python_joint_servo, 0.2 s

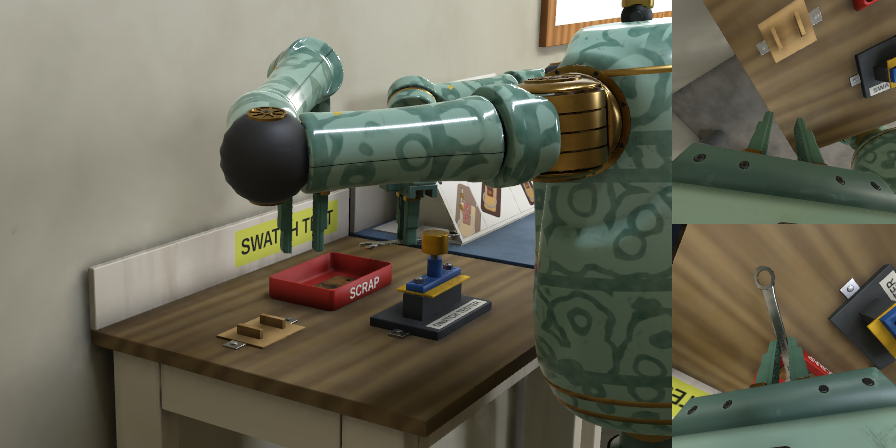R joints 88 38 -88 104 -132 106 -22, 473 -158 937, 0 1 -100, -81 58 0, 13. L joints 91 57 -76 125 134 -124 -109, 398 236 1024, 1 1 -100, -64 -77 -1, 30. Torso joints 322. Base. Camera -387 1345 1387, 54 -81 -24, -83 -56 1
right.servo_j([1.532, 0.666, -1.528, 1.817, -2.306, 1.856, -0.389])
right.gripper.move(0.013)
left.servo_j([1.584, 0.989, -1.321, 2.181, 2.342, -2.157, -1.895])
left.gripper.move(0.030)
torso.move(0.322)
base.move(0.000, 0.000, 0.000)

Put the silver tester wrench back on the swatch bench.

right.servo_j([1.469, 0.742, -1.466, 1.805, -2.352, 1.878, -0.061])
right.gripper.move(0.000)
base.move(0.000, 0.000, -0.001)
